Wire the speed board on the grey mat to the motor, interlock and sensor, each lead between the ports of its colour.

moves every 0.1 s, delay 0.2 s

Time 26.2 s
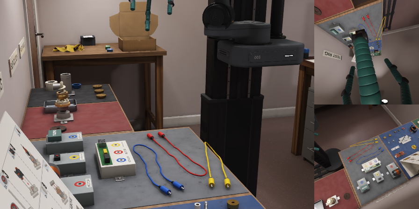C517 R492528597497575434578543545128e548458627

hold
B505500500
B518500500
B533500500
B545500499
B551500499
B549500500
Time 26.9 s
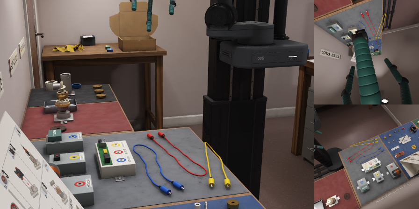C517 R494528588497575434578543545128e549458620

B540500500
B526500500
hold
hold
B500500500
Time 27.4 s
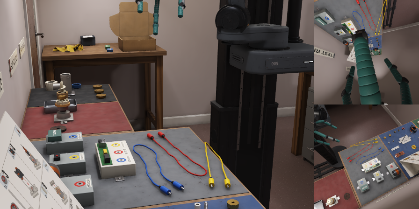C517 R500528565496575435578543545128e555458597

R500503501
R501510495e500509500
R500517497e501518499
R499522502e500522499
R500524502e499521500
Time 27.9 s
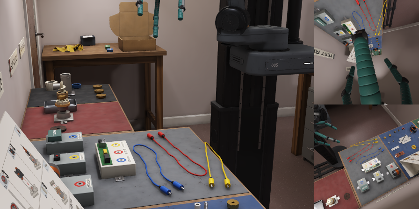C517 R500531566497575434578543545128e555459597

R501523499e500520500
R500521499e500519500
R500518501e501519500
R500511501e503518500
hold
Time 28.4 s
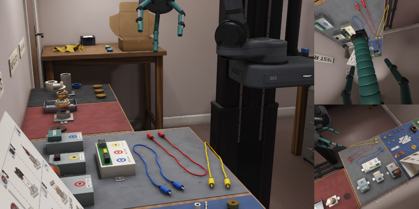C517 R500543566496575434578543545128e555471597

hold
hold
hold
hold
R498508487499497501494
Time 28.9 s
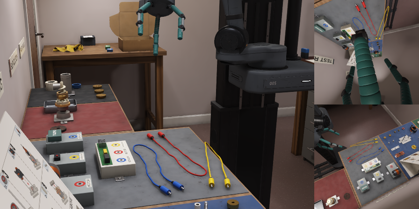C517 R500545566496575434578543545128e555475597

R497515473498493503483
R496519464497489505500
R495521462496487507476
R495522461495485508500
R496522462494485508481
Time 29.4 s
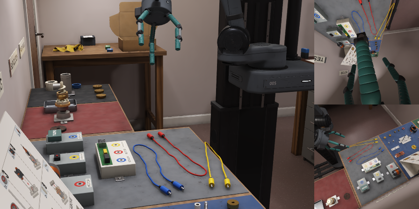C517 R498552554501572431569549553112e551476594

R496522461494485508500
R496522462495485508482
R496523461495485508500
R495523462494486508483
R495523463494486508500
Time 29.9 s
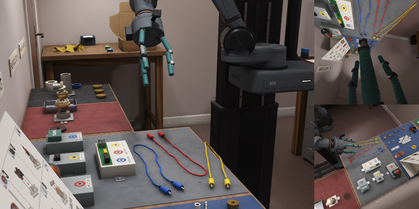C517 R496564533513566426544563564080e536481588

R496524462495485508482
R496524462495485508500
R496525463494485508482
R497526464494485508500
R497526464494486508484
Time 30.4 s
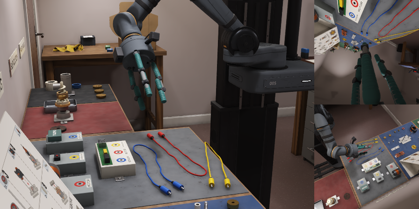C517 R494577512527561426515574566054e520494577

R497526464494486508500
R497527465494486508500
R497528467495486508500
R497527470495487507500
R498526475495488507500
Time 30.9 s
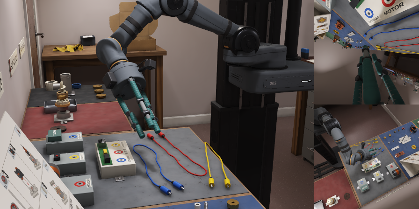C517 R493592493540558429486580558036e508513564

R499525479495490506500
R500525483496493505500
R501524487498495504500
R500515493499498502500
hold
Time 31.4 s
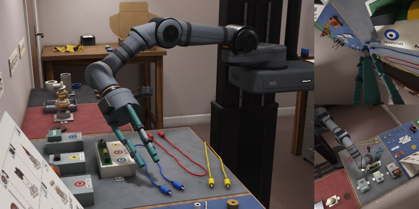C517 R493606480549558434467582547036e503536554

hold
hold
R507506490500500500495
R514511481500500500493
R517514478
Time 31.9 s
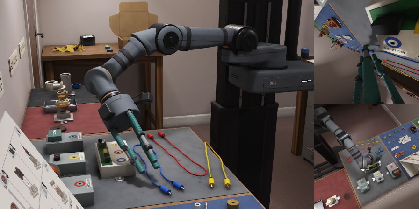C517 R494609478549557434466582546036e503541552

R514513482
R509511488
R506509493500501501471
R502506496
R501503498
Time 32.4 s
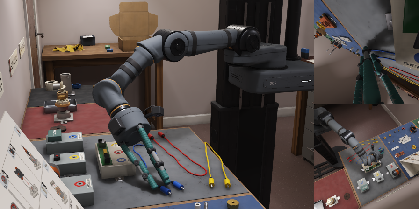C517 R500615469549558434466582547028e507544546

hold
hold
hold
R500501500
hold
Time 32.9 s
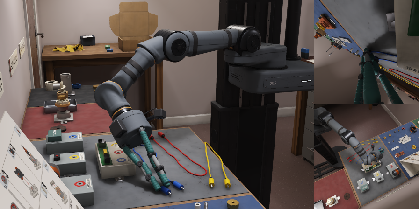C517 R501616469548558434466582547016e508544545

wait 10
R498490502500500501500
R496480504501500504500
R492473508503500510500
R489472513504500515500
R485474517505499517500
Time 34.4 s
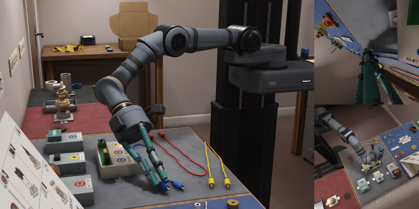C517 R499611470545561434462579547015e509533546

R483477520506499517500
R479480523507499518500
R478483523507498518500
R477485524508497517500
R477487525508497517500
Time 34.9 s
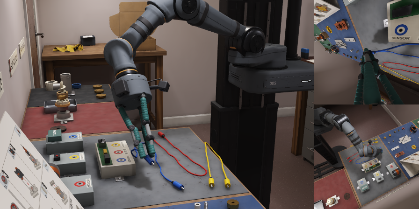C517 R490598481521578441438557554015e518509550

R476489526509497517500
R475490527510497516500
R474491527510497516500
R473493527510497516500
R474495528511496515500
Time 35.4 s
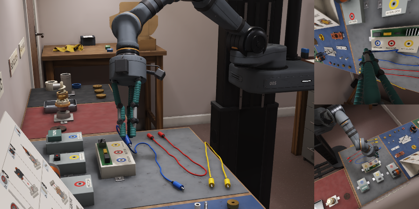C517 R478592494500589454423529556015e524501554

R474496528512496514500
R473497528513496514500
R472498528514495514500
R473499528514495513500
R474501527514495512500
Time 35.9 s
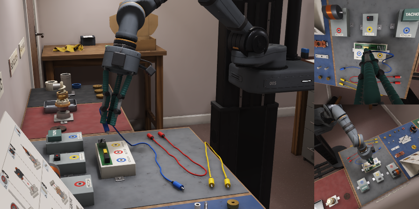C517 R462589511474593474415491552015e528497555

R473503528515495512500
R473505527515496512500
R474507527515496511500
R475510526516495510500
R476514525516495510500
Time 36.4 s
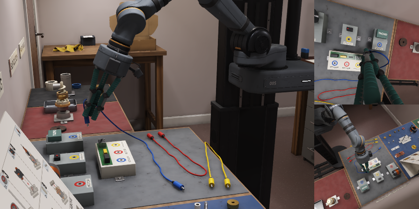C517 R448589524457590493416462538015e527499554

R479518523515496509500
R485520517510498506500
R492519509505499503500
R497513504
hold
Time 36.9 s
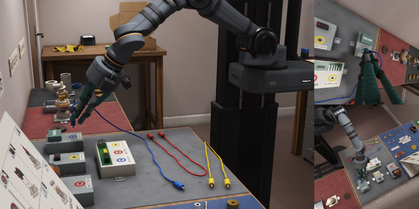C517 R436597537443581511421442519015e524508550

hold
hold
hold
hold
hold
hold
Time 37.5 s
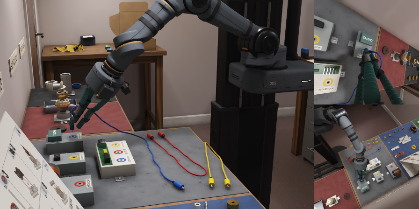C517 R436600538442580512422441518015e524510549

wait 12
R500504501500500502500
R501508502501500503500
R502508500
R501506499
R500507500
R500507501
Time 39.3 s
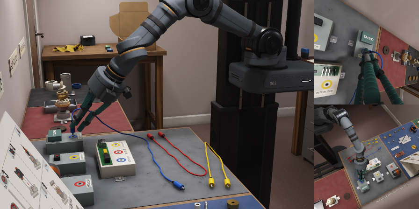C517 R436603538440579513423438517015e525513548

R500507501500500499500
R501509501
R501510501500501498500
R501511501
R501513502500500497500
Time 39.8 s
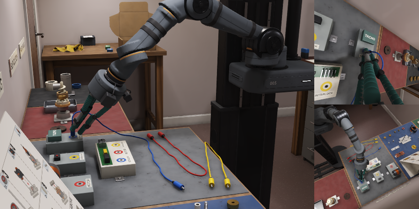C517 R436605538440579513423438518015e524515548

R501514502
R501513502
hold
R501507501500501498500
R501503501500501499500
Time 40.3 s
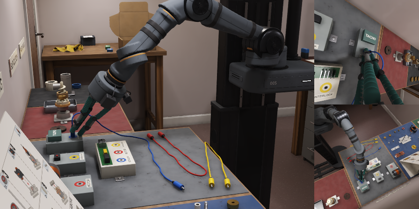C517 R436606538440579512423438517015e524516548

R500501500500500500500
R500499500
R500498500
hold
hold
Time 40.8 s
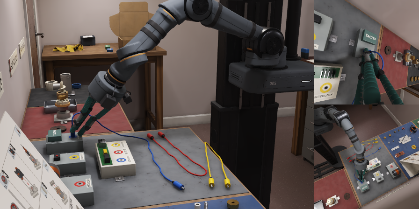C517 R436606538440579513423438518015e524515548

hold
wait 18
R500499500500500501520
R502497499
R508487496500501500500
R516478493499501497500
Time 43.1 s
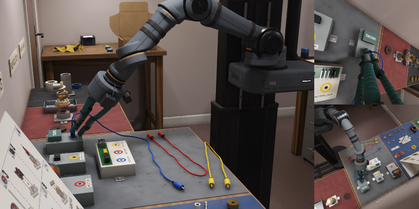C517 R436606538440579513423439518015e524515548

R521477489496503493500
R522480488493505489500
R523485485491506486500
R524488483490506484500
R525490481490505484500
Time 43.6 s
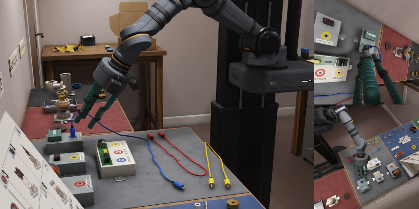C517 R444596533447584510419446525035e528505549

R525492480490505485500
R525495480490506485500
R525496479490506484500
R525498479490506484500
R525499480490506485500
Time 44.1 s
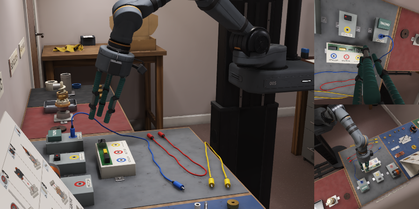C517 R457590523472596498412476541035e526501552

R525501480490506485500
R525501479490505485500
R524503480490505485500
R524504480490506485500
R523504480490506485500
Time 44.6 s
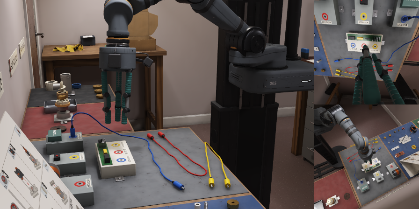C517 R472590511501598480415512552035e520504553

R524505480490506485500
R523507481490506486500
R522508481490506486500
R522509481490506486500
R521511481490506486500
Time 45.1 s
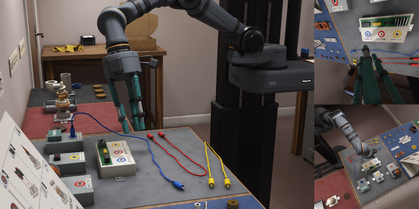C517 R485593500524589462429543556035e516509554

R521512481490506486500
R521514482491506485500
R520516483491505485500
R518519483490505486500
R515523486492505489500
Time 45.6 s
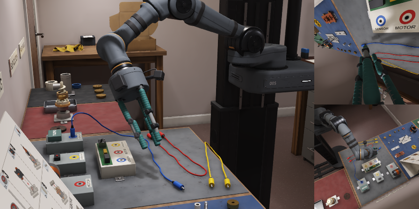C517 R496598491540573445449568553035e512516554

R511523489494504492500
R506515494
hold
hold
hold
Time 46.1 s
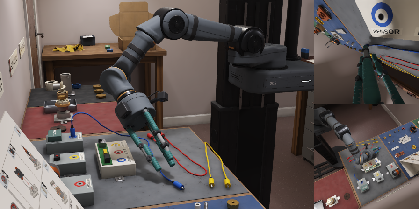C517 R503609484548557434466582547035e508529552

R507506492500500500495
R512511484500500499493
R514513482
R510512485
R508510490
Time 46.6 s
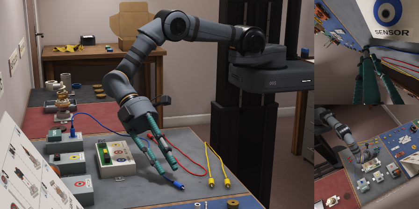C517 R506612479548557434467582547028e509532548

R504507494500500501471
R502505497
R501504499
hold
hold
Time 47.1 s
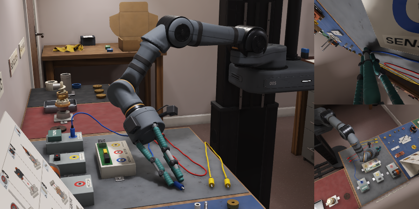C517 R509616475548557434466582547018e511534545

hold
hold
hold
hold
hold
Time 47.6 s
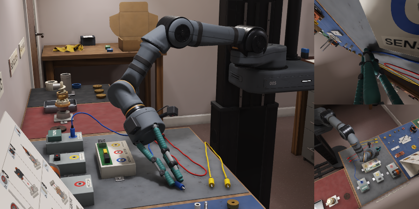C517 R509616475548557434466582546015e511534545

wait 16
R500493500501500504500
R500484501501499510500
R501480503502498514500
R502482504503498517500
R501484506504497518500
R500484507505497518500
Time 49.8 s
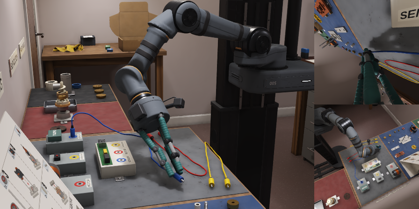C517 R510609476536567435450572548015e519519545

R499485508505496518500
R498485509505496518500
R497486511506496517500
R497488512507495517500
R496490513507494517500
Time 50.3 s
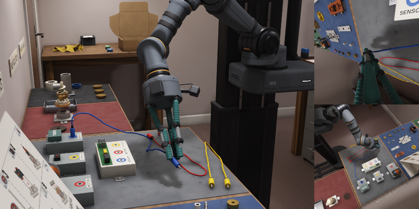C517 R509602480516580442428550549015e531504545

R495491514507495516500e521482503
R494493514508495516500e519483503
R492495515509494516500e519487501
R491497515510494515500
R491499514510494515500
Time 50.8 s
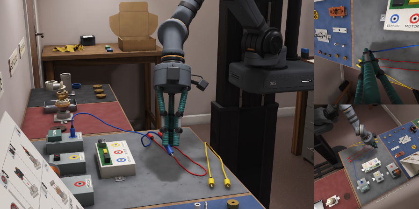C517 R506597488494589455412517545015e545492547

R489501513510494515500
R487502513511494514500
R487503510511494513500
R487505507510495512500
R487506505510495511500
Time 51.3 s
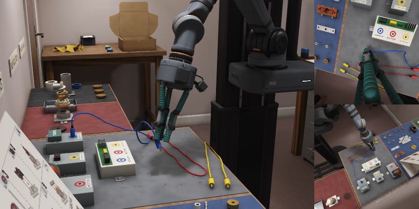C517 R500597496472591471407482533015e554490544

R487506504511495511500
R485506503512495511500
R484506502513495512500
R483506501514494512500
R482505500514494512500
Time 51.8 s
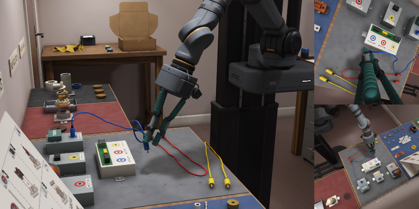C517 R493599497457589483410460519015e558495539

R479504498513495512500
R476504497512496511500
R477503496508498506500
R480501496
R486500499
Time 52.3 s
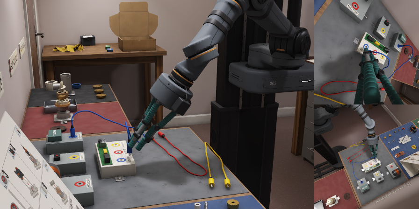C517 R482601496441581498419441498015e560507531

R495500500
hold
R501500500500500501500
hold
hold
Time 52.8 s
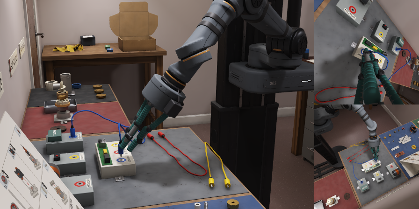C517 R478601495441581499419441498015e557510529

hold
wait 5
R500503500500500499500
R500505500500500498500
R500505500
R500505500
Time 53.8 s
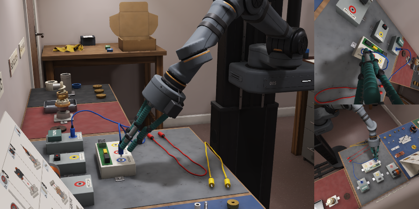C517 R478602495441581499419441498015e556510529

R500505501
R500506501500500499500
R500507501
R500509502501500498500
R501511502
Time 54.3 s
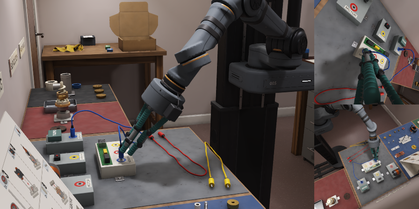C517 R478604495442581499419442498015e555511528

R501513502
R501514502
R501515503501501496500
R500515503
hold
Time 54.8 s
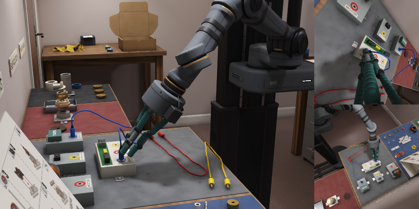C517 R478606495441581498419441497015e555513528

R501508502501500499500
R500504501501500500500
R500501500
R500500500
R500499500500500500500
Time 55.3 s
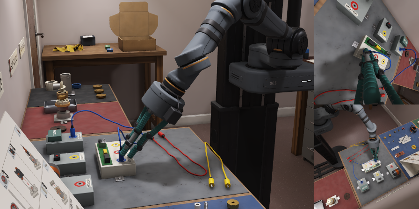C517 R478606495442581498419442497015e555513528

hold
hold
hold
hold
hold
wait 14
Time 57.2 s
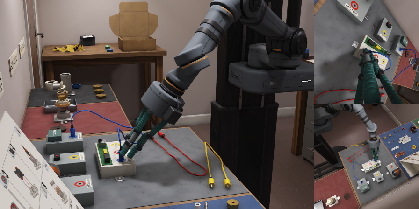C517 R478606495442582499418442497015e555512528

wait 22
R500500500500500501521
R501498500
R505488502502498499500
R510479505505495496500
R511478507509492494500
R509484509511490493500
